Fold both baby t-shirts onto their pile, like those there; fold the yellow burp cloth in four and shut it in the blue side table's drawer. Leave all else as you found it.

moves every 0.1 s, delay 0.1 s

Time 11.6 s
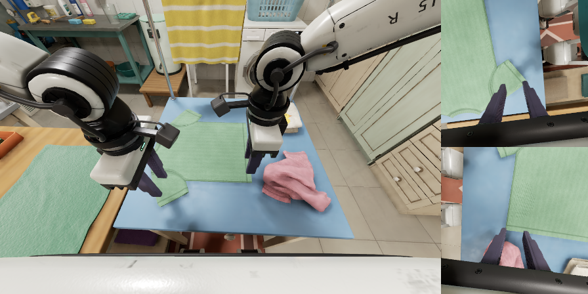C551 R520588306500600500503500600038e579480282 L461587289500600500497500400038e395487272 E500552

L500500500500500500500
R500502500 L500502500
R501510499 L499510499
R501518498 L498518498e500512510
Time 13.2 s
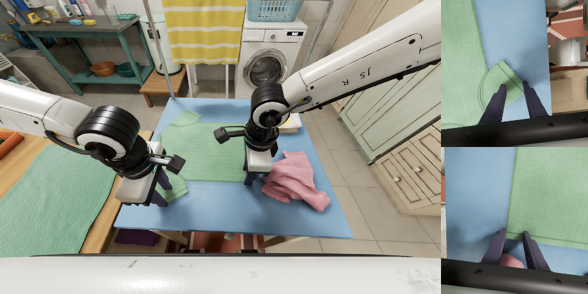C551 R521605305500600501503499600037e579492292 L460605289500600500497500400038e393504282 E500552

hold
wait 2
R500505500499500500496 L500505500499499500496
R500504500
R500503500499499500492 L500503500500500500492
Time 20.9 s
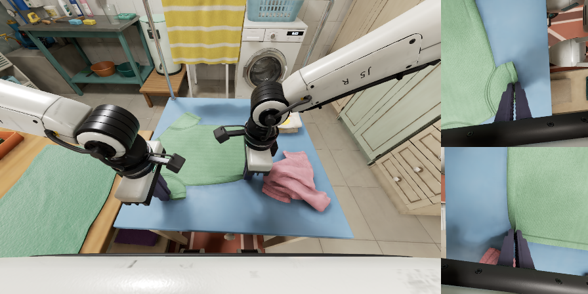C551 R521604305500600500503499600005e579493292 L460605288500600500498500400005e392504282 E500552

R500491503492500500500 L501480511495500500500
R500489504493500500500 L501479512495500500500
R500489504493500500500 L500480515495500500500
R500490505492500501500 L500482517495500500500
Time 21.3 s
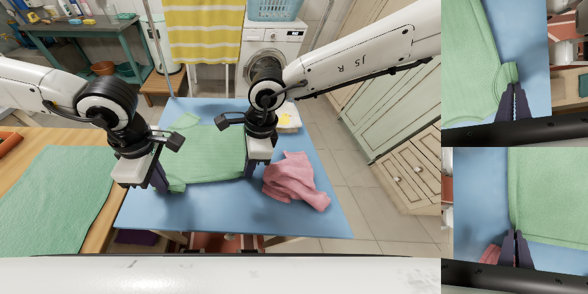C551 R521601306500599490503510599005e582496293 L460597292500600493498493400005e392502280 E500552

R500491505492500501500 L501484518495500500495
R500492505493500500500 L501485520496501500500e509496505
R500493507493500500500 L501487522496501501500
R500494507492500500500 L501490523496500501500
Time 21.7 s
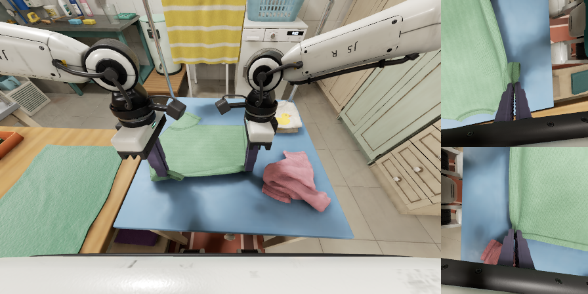C551 R521596308499598478503522598005e583499294 L460589301500599486497486401005e394501281 E500552

R501495507492500500500 L501493524495500500500
R500497506493500500500 L500495524495500500500
R500498507493500500500 L501498525496500500500
R501499507493500500500 L501501525496500500500
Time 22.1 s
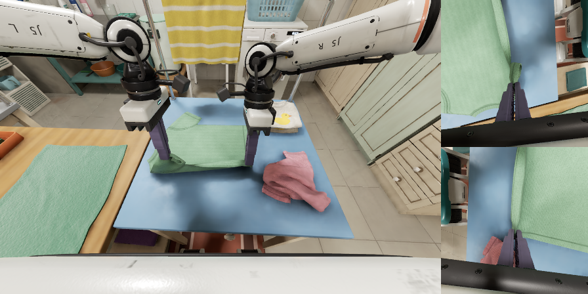C551 R521594311499594467503533594005e581503297 L460585311500598478497478402004e399502286 E500552

R500501507493500500500 L501504524496500500500
R500502506493500500500 L501506523496500501500
R500503506493500500500 L500508522496500501500
R500504506493500501500 L501510521496500500500
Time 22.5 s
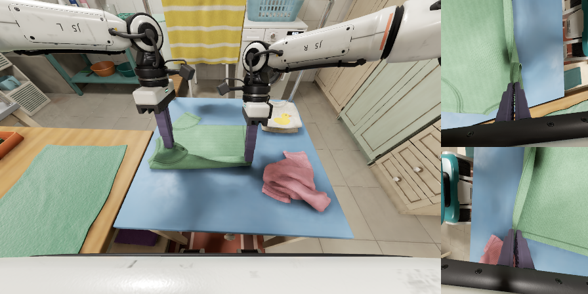C551 R521594314499590456503544590005e577509300 L461586322499596471497471404004e406507292 E500552

R500506505492500501500 L501513519496500500500e520512512
R501507505492500500500 L501515518496500500500e521513512
R501508504493500500500 L500517516496500500500
R500508504493500500500 L500518513496500501500
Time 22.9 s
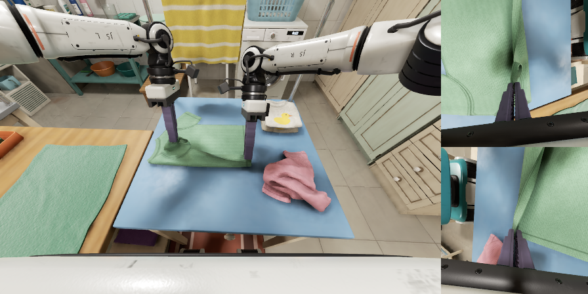C551 R521596317498584445503555584005e572516303 L461591331499593465497465407004e415512298 E500552

R500509503493500500500 L500519510496500501500
R500509502494500500500 L500518508496500500500
R500506501496500500500 L500512505
hold
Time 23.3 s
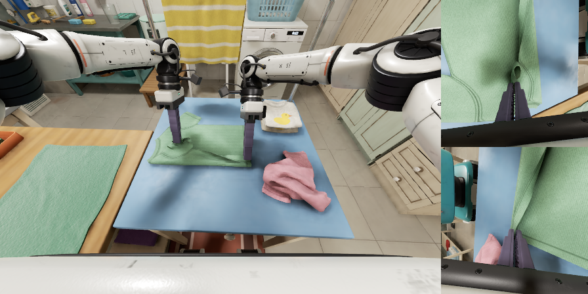C551 R521600318498578437503563578005e567524305 L461600336499591458498458409004e423521302 E500552

hold
hold
hold
L500500500499500500500
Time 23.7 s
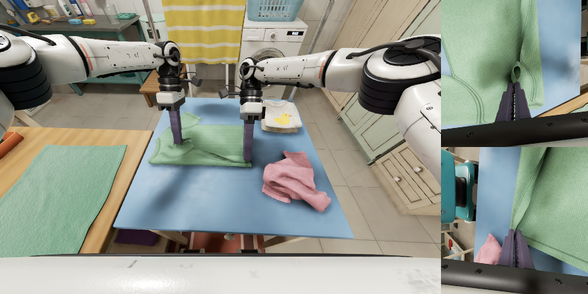C551 R521600318498577436503564577005e566525305 L461601336499591458498458409004e423522302 E500552

R500500499 L500500498
R500501498 L500502496
R500502497 L500503494
R500502497 L499503493
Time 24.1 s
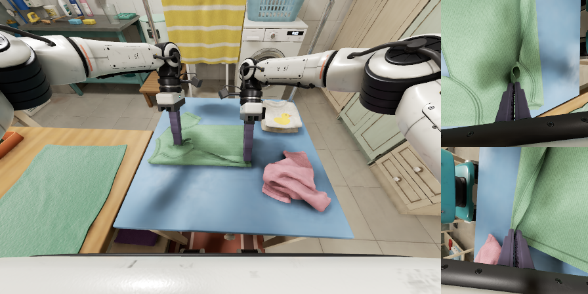C551 R521601318498577436503564577005e566525305 L461601335499591458498458409004e423522302 E500552

R500501498500500500507 L499502495500500500510
R500500501 L500500499500500500509
R500500503500500500519 L500499501500500500521
R500499503 L501499502
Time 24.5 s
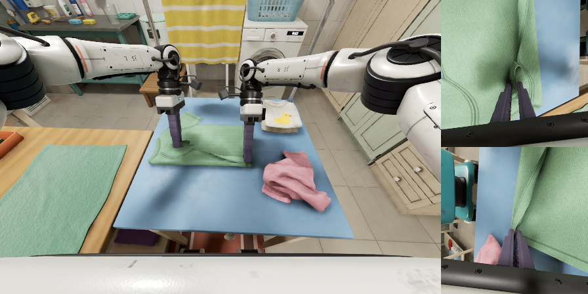C551 R521601318498577436503564577005e567525305 L461602334499591458498458409014e421521302 E500552

R500498505501500500523 L501497504500500500515
R500496509503500500500 L500494506501500500500
R501496512504500500504 L500493508502500500511
R500495512504500500500 L500491508502500500500
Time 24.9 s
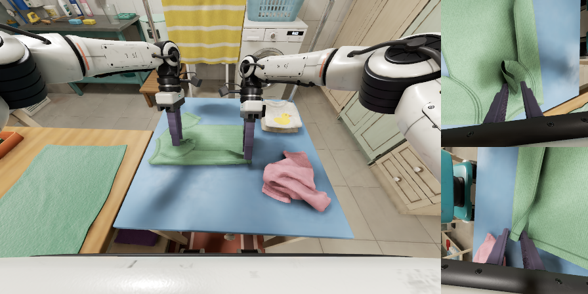C551 R521600321498579438503562578031e566525305 L461600336499591459498459409034e422521302 E500552

R500494512504500500504 L501491508502500500505
R501494513505500499500e495491499 L500492508503500500500
R501495513506500499500 L500494510503500500500
R500497512506500500500 L500496513504500500500
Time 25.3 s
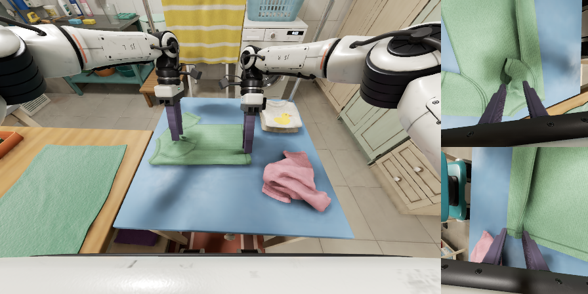C551 R522597326499583444503556583035e564522305 L461596339499593462498462407039e423519302 E500552

R500498514508500500500 L501498517506500500500
R501498517510500500500 L502498521507500500500
R501497519511500500500 L501498524508500500500
R501497521512500499500 L501499526509500500500
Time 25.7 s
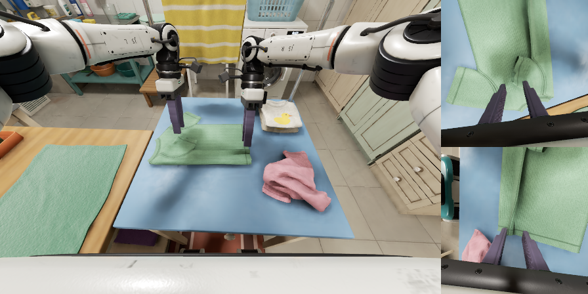C551 R522596333499589455503545589035e565518304 L461595348499596471498471404039e426519302 E500552

R500496522513500499500 L502498527510500500500
R501496523513500500500 L502498528510500499500
R501497523513500500500 L501497529510500499500
R501497522514500500500 L501498528510500500500
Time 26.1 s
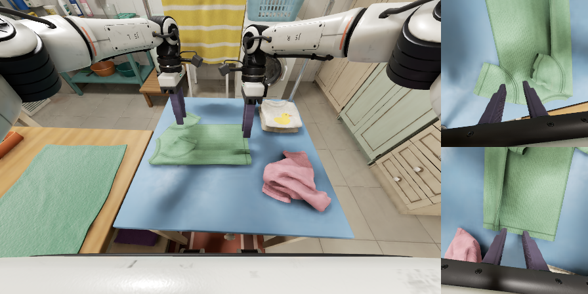C551 R522594343499596473503527596035e566513303 L462594360500599485498485401039e429519303 E500552

R501496521513500499500 L502498527510500500500
R501497520512500499500 L502498525509500500500
R500498518510500500500e501490497 L501499522508500500500
R500498515509500500500 L501499519507500500500
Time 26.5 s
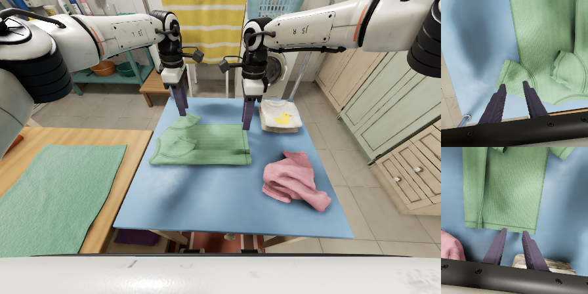C551 R522593352500600492503508600035e569508301 L463593371500600499497499400039e433519303 E500552

R500498510507500500500 L501499514505500500500
R500499505 L501500507
L500500502501500500500
R500500500
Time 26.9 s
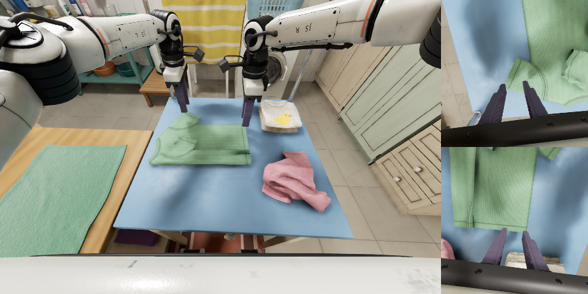C551 R522592356500600500503500600035e569506300 L463593376500600504497504400039e435520304 E500552

hold
R500503501 L500503500500500500497
R500509503 L500509501500500500497
R499514505500500500496 L499514502
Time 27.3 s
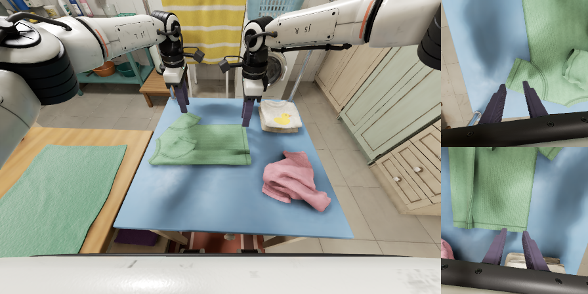C551 R522593356500600500503500600035e569506301 L463594376500600505497505400039e434520304 E500552

R499516506 L499515503499500500500
R499515506500500500494 L499515502
R499515505 L499514502499500500500
R500513505 L499513502
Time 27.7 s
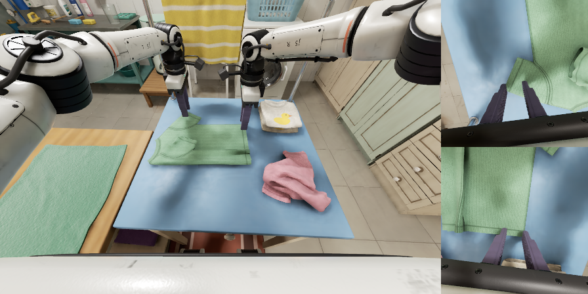C551 R522600359500600500503500600029e567511302 L462600377500600504498504400036e436525304 E500552

R500510503 L500509501
R500506500 L500506500
R500505500e502507502 L500505500
R500504500500500500496e504508501 L500505500500500500493
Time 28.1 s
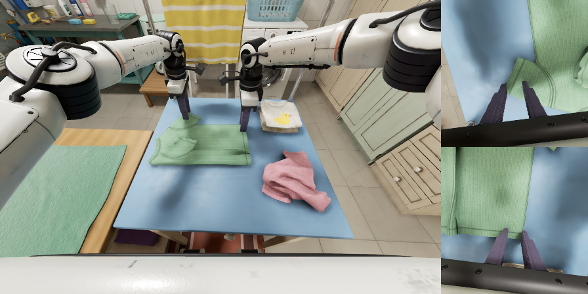C551 R522604360500600500503500600029e566514303 L462604378500600503497503400036e438528305 E500552

R500503499
R500504499500500500496 L500504499500500500490
R500504498 L500504498500500500490
R500504498500500500495 L499504499500500500493
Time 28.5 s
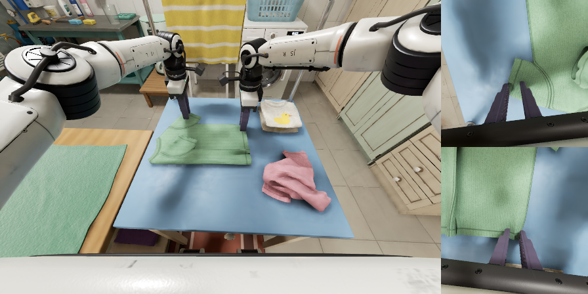C551 R522604360500600500503500600021e567516304 L462604377500600503498503400025e438528305 E500552

hold
R500504499500500500496 L500504500500500500494
R500504498 L499504499
R500504498500500500494 L499504499500500500494
